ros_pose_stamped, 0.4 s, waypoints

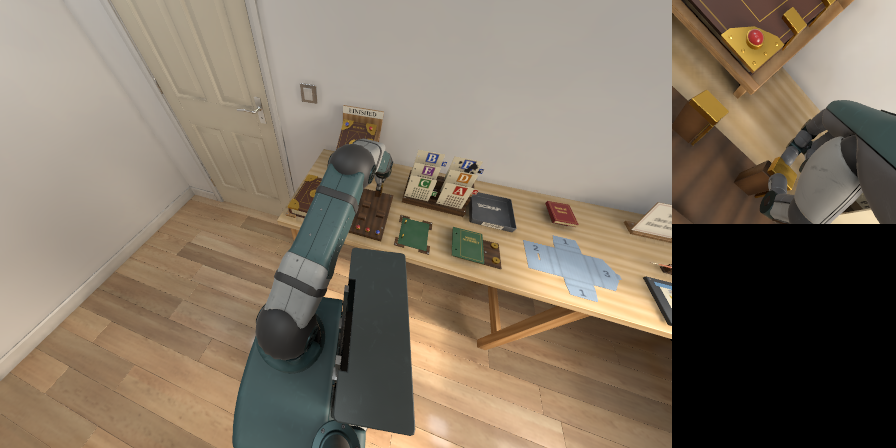R -141 -685 76, -8 2 -100, -19 -98 -1, 5, tips 18 32 107, 18 60 108, 6 44 66. Base. Head -82 52. Camera -50 98 774, 9 -61 -79, -99 -14 0
pose: {position: {x: -0.1406, y: -0.6855, z: 0.0755}, orientation: {x: -0.995, y: 0.093, z: 0.042, w: 0.007}}
gripper: {position: 0.0052}
thumb: {thumb_x: 0.0180, thumb_y: 0.0316, thumb_z: 0.1070}
index: {index_x: 0.0180, index_y: 0.0599, index_z: 0.1084}
middle: {middle_x: 0.0064, middle_y: 0.0436, middle_z: 0.0655}
base: {forward: 0.0000, left: 0.0000, turn_left: 0.000}
head: {pan: -1.430, tilt: 0.906}

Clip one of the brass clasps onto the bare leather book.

pose: {position: {x: -0.1249, y: -0.6433, z: 0.1126}, orientation: {x: -0.995, y: 0.095, z: 0.041, w: 0.004}}
gripper: {position: 0.0000}
thumb: {thumb_x: 0.0196, thumb_y: 0.0520, thumb_z: 0.0950}
index: {index_x: 0.0228, index_y: 0.0399, index_z: 0.0944}
middle: {middle_x: 0.0064, middle_y: 0.0446, middle_z: 0.0627}
head: {pan: -1.428, tilt: 0.906}
